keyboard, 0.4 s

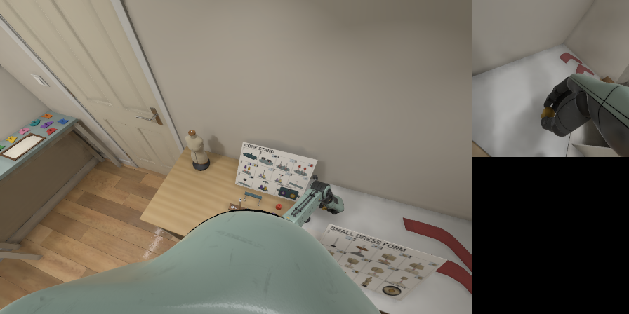R 505 910 306, 0 100 0, 99 0 -17, 20, tips 20 36 148, 31 76 150, 8 76 149, -14 49 71. Base. Head 12 54. Camera 983, 0 81 58, 100 0 0

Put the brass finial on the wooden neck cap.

> a4 r9 w3 q1 x15 thumb -1 -4 1 index 0 2 0 middle 0 2 1 ring 0 2 -2
